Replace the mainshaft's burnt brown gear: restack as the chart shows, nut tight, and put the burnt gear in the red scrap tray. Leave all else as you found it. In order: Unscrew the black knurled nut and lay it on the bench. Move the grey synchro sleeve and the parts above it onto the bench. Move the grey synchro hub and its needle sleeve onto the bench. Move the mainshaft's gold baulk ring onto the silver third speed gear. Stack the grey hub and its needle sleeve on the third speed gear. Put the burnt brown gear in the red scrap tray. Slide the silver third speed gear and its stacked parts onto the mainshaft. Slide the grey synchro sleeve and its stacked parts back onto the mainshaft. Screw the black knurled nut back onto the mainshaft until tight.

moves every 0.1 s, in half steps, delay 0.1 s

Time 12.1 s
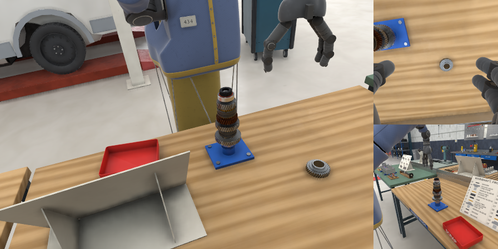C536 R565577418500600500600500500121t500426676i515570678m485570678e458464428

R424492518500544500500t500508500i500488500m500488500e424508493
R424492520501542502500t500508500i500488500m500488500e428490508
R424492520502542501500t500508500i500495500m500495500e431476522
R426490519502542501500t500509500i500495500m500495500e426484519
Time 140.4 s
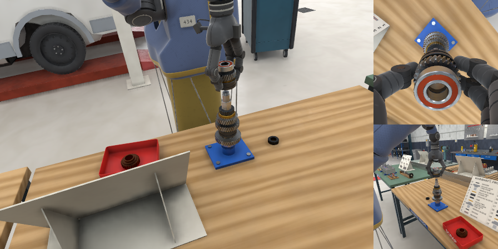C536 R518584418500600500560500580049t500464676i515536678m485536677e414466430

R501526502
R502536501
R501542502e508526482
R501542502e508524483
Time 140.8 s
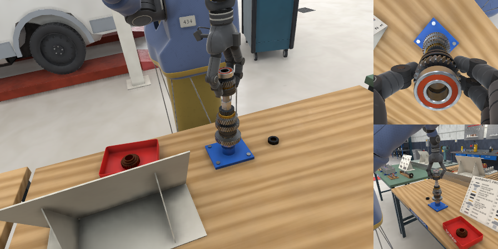C536 R518591418500600500560500580049t500464676i515536678m485536677e415470427

R501530504e505520486
R501516504e501516489
R501504504e498510494
Re498506499
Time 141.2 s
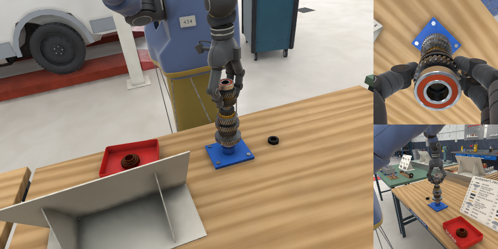C536 R518599418500600500560500580049t500464676i515536678m485536677e416473424

hold
hold
R502496501
R502502501
R501506502
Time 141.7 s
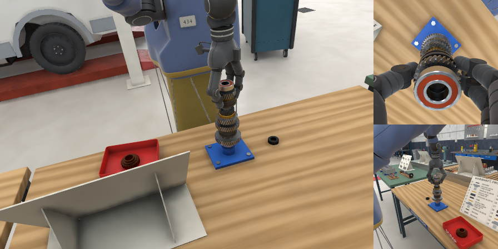C536 R518600418500600500560500580049t500464676i515536678m485536677e416474424

R501506502
R502506501
R503508503
R501508504
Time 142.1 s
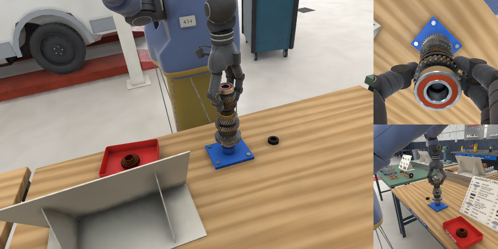C536 R518603418500600500560500580049t500464676i515536678m485536677e417476422

R501508504
R502510501
R502514501
R501512502e505510495
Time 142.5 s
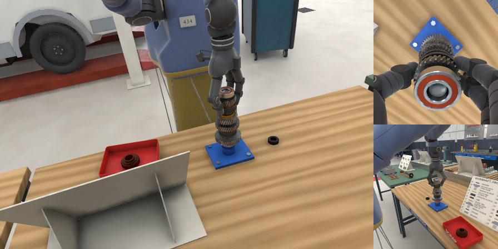C536 R518606418500600500560500580049t500464676i515536678m485536677e417478421

R501508504e503508497
R501502504e504506499
hold
hold
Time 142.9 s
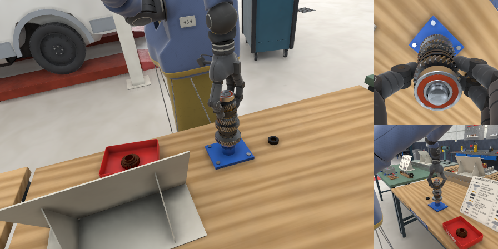C536 R518609418500600500560500580049t500464676i515536678m485536677e418479421

R501498502500498500500t500519495i500484496m500485497
R501496502t500506498i500495499m500495499
Rt500499500i500501500m500501500
R503496503500502500500t500498500i500502500m500502500
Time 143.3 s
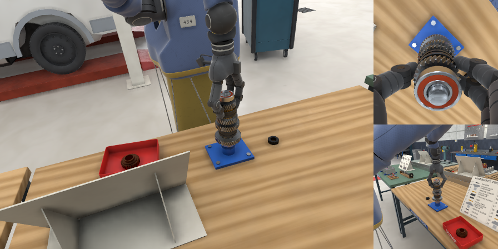C536 R518609418500600500560500580049t500464676i515536678m485536678e418479421

Rt500497500i500503500m500503500
Rt500497500i500504500m500504500
Rt500492500i500507500m500508500
R501498502t500494500m500505500
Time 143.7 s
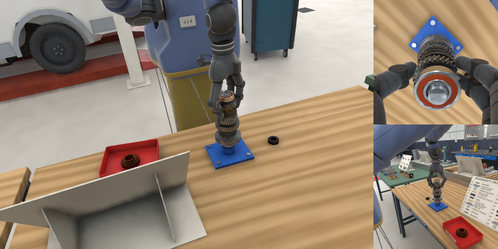C536 R518608418500600500560499580056t500460676i515539678m485539678e418479421

Ri500504500
hold
Rm500501500
Rt500493502i500507502m500507502
Rt500481505i500517503m500521504
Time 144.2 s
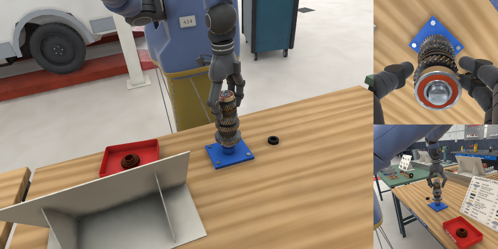C536 R518608418500600500560500580067t500454676i515545678m485544678e418479421

Rt500463502i500534502m500536502
Rt500462498i500534499m500536498
Rt500473496i500524498m500522497
Rt500488497i500515497m500513497
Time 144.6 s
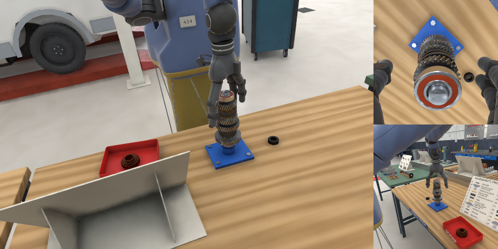C536 R518608418500600500560500580148t500412678i515582680m485584679e418479421

Rt500495499i500508498
hold
R502496501t500504500i500497500m500496500
R502490501t500513500i500488500m500488500
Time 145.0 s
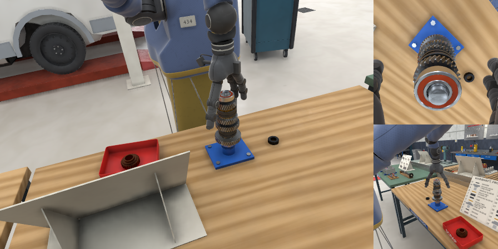C536 R518608418500600500560500580152t500407677i515590678m485590678e418479421

R501482504m500488500
R501468504t500510499i500490499m500489499
R501454504t500507499i500490499m500489499
R502444501t500506500i500489500m500489500
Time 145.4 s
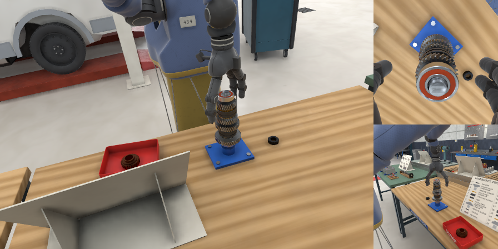C536 R518602418500600500560500580127t500423677i515574678m485572678e416476423

R502440501t500506500i500488500m500488500e493468522
R502440501t500507500i500488500m500487500e494466524
R505438503499498502500t500508500i500488500m500488500
R510440506501496502500t500508500i500488500m500488500
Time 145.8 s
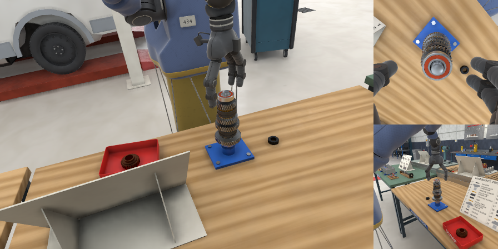C536 R518591418500600500560500580107t500430677i515561678m485559678e415470427

R523444509500492500500t500509500i500488500m500487498
R542454512500486500500t500509500i500488496m500488494
R562466515501478502500t500509500i500488490m500488488e555476506
R577480519501472502500t500510500i500487484m500489485e572480500
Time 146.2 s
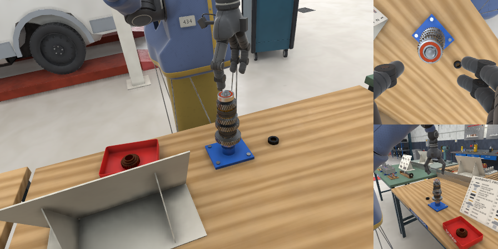C536 R524581419500600500553500585081t500441677i515546676m485544674e418464430

R584492522500470500500t500509500i500496493m500496493e575488495
R584506522500466500500t500511494i500496493m500497494e576496491
R580518521500462500500t500512488i500498495e578504488
R573536518499458498500t500512484e572514483
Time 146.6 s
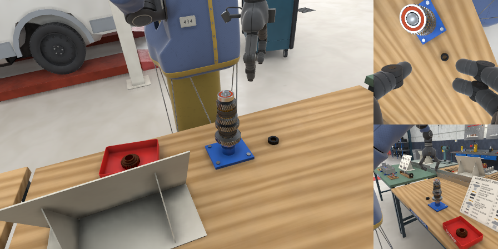C536 R542580423499600500531500595059t500454674i515536664m485535662e435460431

R564554515499456498500t500509492i500499498m500499499
R551568512499456498500t500505501i500496498m500496498
R538576511499458498500t500499502i500501500m500500499
R529580509498460499500t500500496i500501500m500501500e543538476
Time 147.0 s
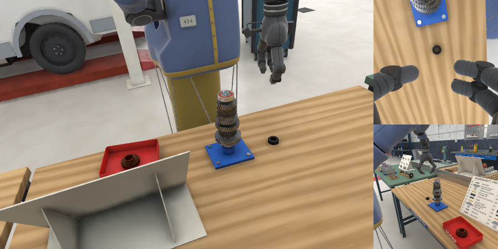C536 R554593426499600501499499600045t500465665i515533659m485533660e451464427

R523582509498462499500t500501497i500499500m500499500e542538477
R516584506499462498500t500500495i500501500m500501500e537542476
R514584505499464498500t500499498m500501500e533546475
R509584504499466498500t500499498e531548475
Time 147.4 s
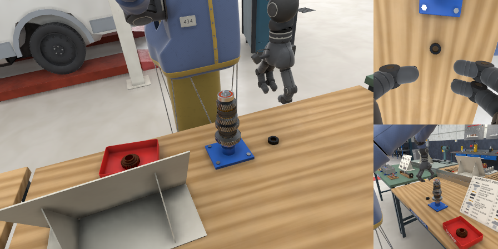C536 R558611427499600500471500596046t500465660i515533660m485533660e461472423

R507584504499466498500e529548476
R503582503500468500500
R501578502498470501500
R501566504498476499500
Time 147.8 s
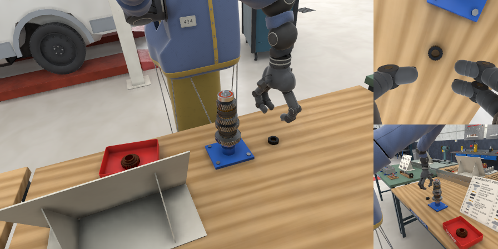C536 R559630427499600501448499585048t500464659i515535660m485534660e469482418

R501552504499480498500
R501532502499488498500e508520492
R502518501500492500500
hold
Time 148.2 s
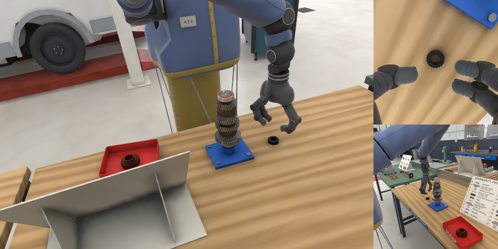C536 R559640427500600500437500578048t500464659i515535660m485534660e472488415

R501502502
R501498502
hold
R502500501
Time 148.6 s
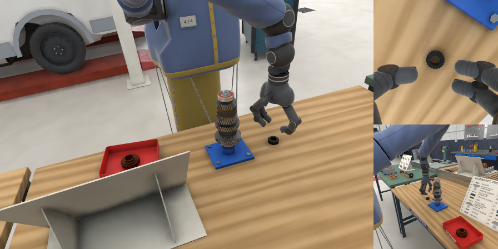C536 R559641427500600500436499577048t500464659i515535660m485534660e473489415

R502514501
R502532501
R502554501
R502564499
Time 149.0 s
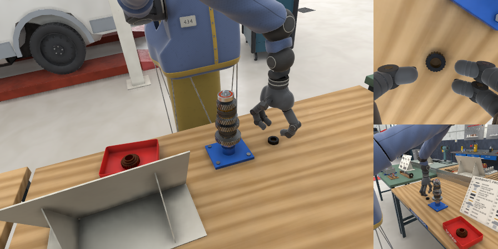C536 R560646427500600500436499577048t500464659i515535660m485534660e474492414

R500554500
R501532502498500499500e511524493
R501512504
R501500504
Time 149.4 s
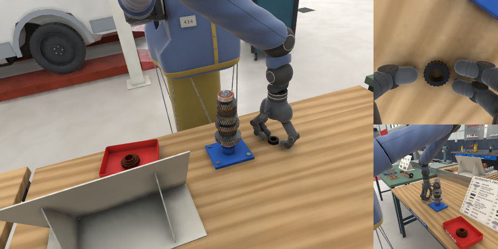C536 R560656427500600500436500577048t500464659i515535660m485534660e477500411

hold
hold
Rt500504500i500496501m500496501
Rt500505500i500495501m500495501
Ri500495500m500495500
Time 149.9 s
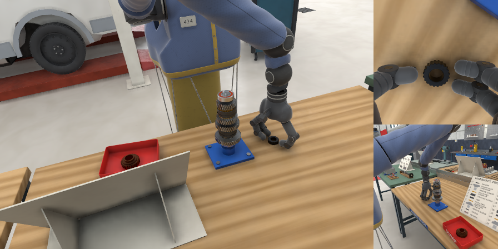C536 R560656427500600500436500577047t500464659i515534660m485534660e477500411

Rt500506500i500495500m500495500
Ri500495500m500495500
Rt500504500i500495500m500495500
Rt500503500i500495500m500495500
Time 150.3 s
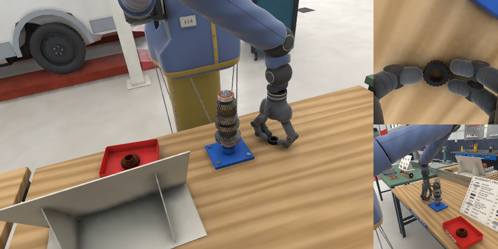C536 R560656427500600500436500577034t500471659i515528660m485527660e477500411

Rt500498500i500495500m500495500
Ri500495500m500500499
Rt500503498i500498499m500497499
Rt500509496i500496497m500495497
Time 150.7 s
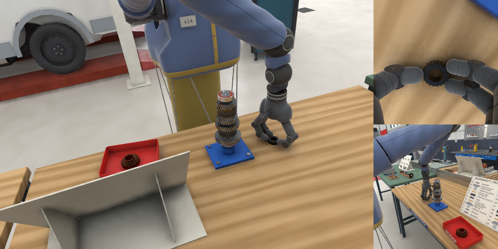C536 R560656427500600500436500577030t500471659i515523661m485524660e477500411

Rm500494497
Rm500495498
Rt500508498i500494498m500493498
hold
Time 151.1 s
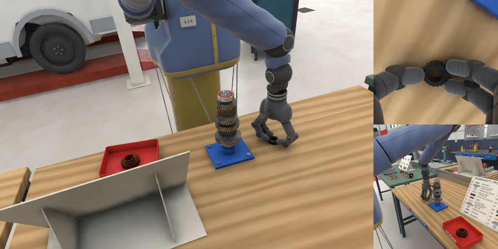C536 R560656427500600500436500577027t500473658i515523660m485523660e477500411

Rt500508497m500492497
hold
Ri500493497
hold
R501500502m500491496
Rt500509496i500492496
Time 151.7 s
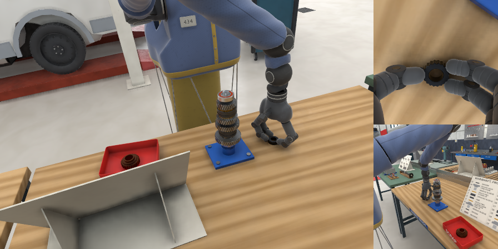C536 R560656427500600500436500577027t500474658i515523660m485523660e477500411

hold
Rt500510496i500491496m500490496
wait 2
R501486502500494500500
R501466502500484500500
R502432501500466500500
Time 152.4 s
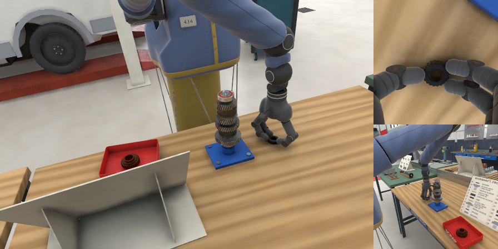C536 R560655427500600500434500575027t500474658i515523660m485523660e477499412

R503404503498452501500e486420533
R501384504498442501500e483402546
R499374502501436502500e476398552
R496370501501432502500e468400554
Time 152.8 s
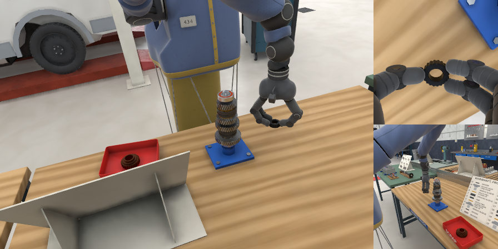C536 R559634427500600499411501546027t500474658i515523660m485523660e474483419

R494370500501430502500e466404558
R487372499501428502500e460408562
R481374497501426502500e455412565
R470376495501420502500e448414569
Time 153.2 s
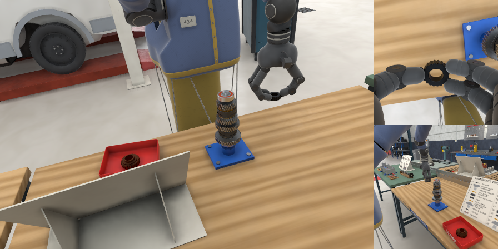C536 R557606427500600499400500494027t500474658i515523660m485523660e465461432

R457382493502416501500e440420571
R435398488502416501500
R415420485501416502500
R398454481501420502500
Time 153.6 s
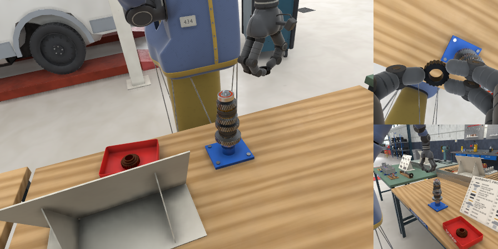C536 R545583424501600500422500437027t500474658i515523660m485523660e451443447

R387486478501426502500m500489495
R396518480501430502500e416514493
R415540483499432502500e420548455
R450546490499450502500e452552450
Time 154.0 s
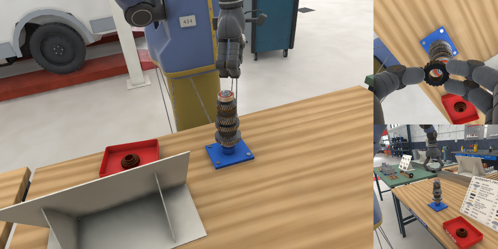C536 R523582420501600500467500406027t500474659i515523660m485523660e431439453

R483538496499470502500
R501520504499486502500
hold
hold
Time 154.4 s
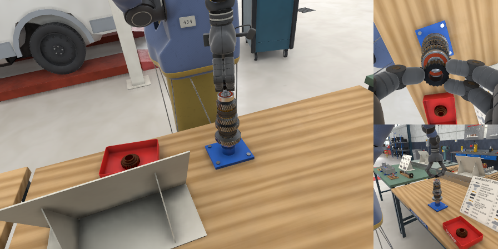C536 R518590418500600500487500401027t500474659i515523660m485523660e426446446

hold
hold
R502498501
hold
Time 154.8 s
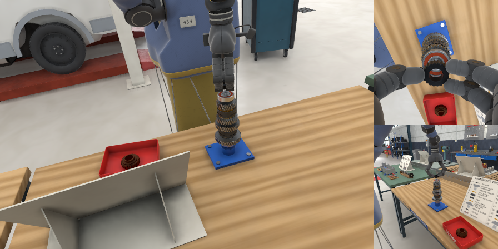C536 R518590418500600500487500401027t500474659i515523660m485523660e425446446

R505496503
hold
hold
hold
R502506501
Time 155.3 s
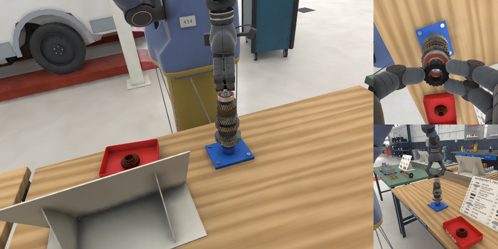C536 R518589418500600500487500401027t500474659i515523660m485523660e426446446

R502512501
R502516499
R502516499
R501514502
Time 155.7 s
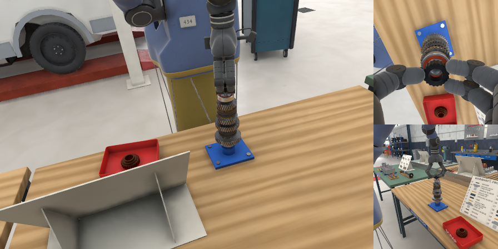C536 R519592418500600500487500401027t500474659i515523660m485523660e427447444

R501508504
Rm500489494
R501506502t500510497
hold
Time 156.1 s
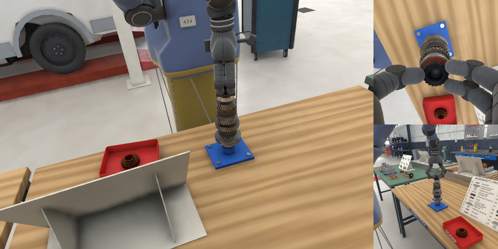C536 R519594418500600500487500401026t500473658i515522660m485523660e427448443

hold
R501506502501522502500e494518483
R501506502500548500500e478542462
R501504502500572500500
R501504502500590500500
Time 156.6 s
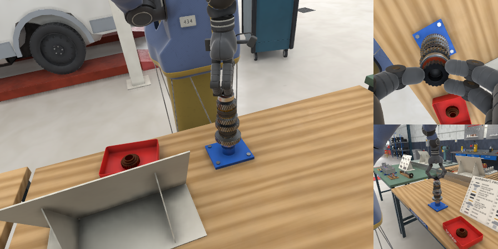C536 R518594418500600500464500407026t500473659i515522660m485523660e425451440

R501504502500598500500
R501502502500598500500e487526481
R501502502500598500500
R501502502500600500500e490522484
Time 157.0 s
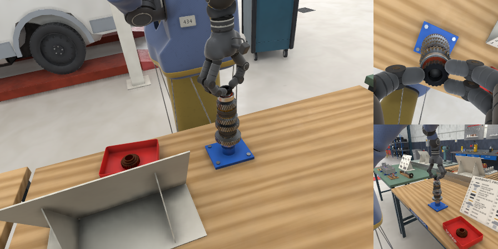C536 R518594418500600500412500452026t500473659i515522660m485523660e422457436

R501502502500598500500
R502502501500598500500e492522484
R502502501500598500500
R502502501500598500500e490522484
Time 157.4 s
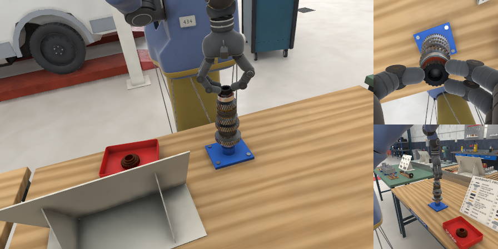C536 R518594418500600500403500523026t500473659i515522660m485523660e419461433

R502502501500598500500
R501502502500600500500e490522486
R502502501500600500500
R502502501500598500500e490522486
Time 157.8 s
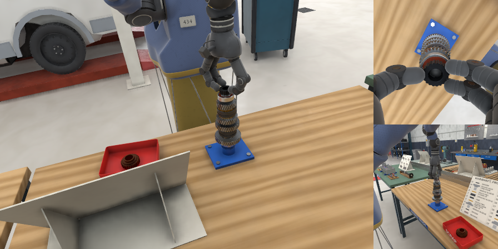C536 R518594418500600500443500582026t500473659i515522660m485523660e418464431

R502502501499598498500
R502502501499598498500e490520486
R502502501500598500500
R502502501500598500500e493520487
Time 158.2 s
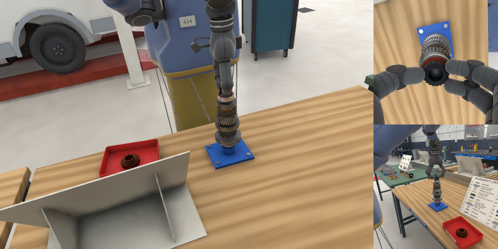C536 R518594418500600500512500599026t500474659i515522660m485523660e416468428

R502502501501598498500
R502502501501596498500e491520490
R502502501500594500500e501502498
R502502501500592500500e502500499
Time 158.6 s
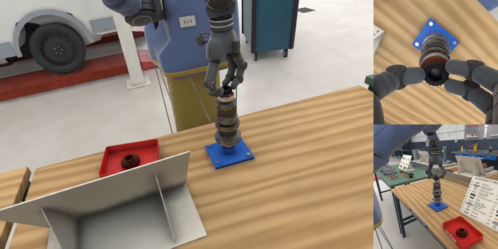C536 R518594418500600500574500567026t500474659i515522660m485523660e415471426

R502502501500594500500
R502502501500598500500e493522487
R502502501499598498500
R502502501499598498500e491520490
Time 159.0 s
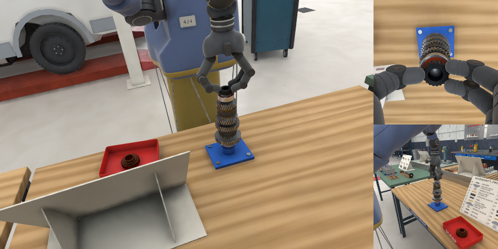C536 R518594419500600500600500503026t500474659i515522660m485523660e416472425

R502502499500598500500
R502502499500600500500e491520488
R502502499499592498500
R502502499499558498500
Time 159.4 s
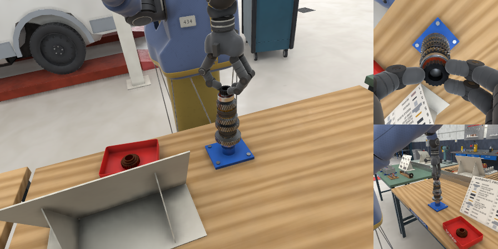C536 R518594418500600500577500436026t500474659i515522660m485523660e415476423

R500500500500522500500
hold
hold
R501500502t500507498i500494498m500491495
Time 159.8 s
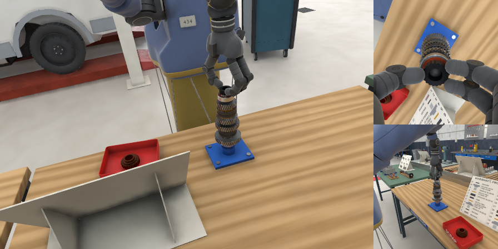C536 R519594418499600500565501424026t500473659i515522660m485523660e415477422

R501498502499498498500t500502499i500498499m500497498
Rt500499500i500501500m500501500
R501498502498498501500t500498500i500502500m500502500
R501498502498478501500t500496500i500504500m500504500e501492504
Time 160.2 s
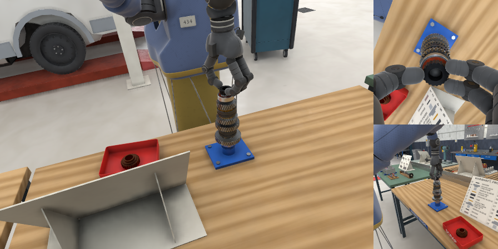C536 R518594418500600500566500425028t500472659i515522660m485523660e414478422

R501498502500454500500t500495501i500505500m500505500
R501498502500430500500t500494500i500507500m500506500
R501500502500412500500t500498500e502492506
R501500502498404501500
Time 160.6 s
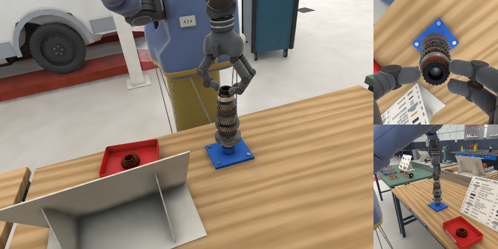C536 R518594418500600500590500456039t500467659i515528660m485529660e414476423

R501500504498402501500e502488508
R503500503501402502500
R502498501501404502500e504488507
R500500500500404500500
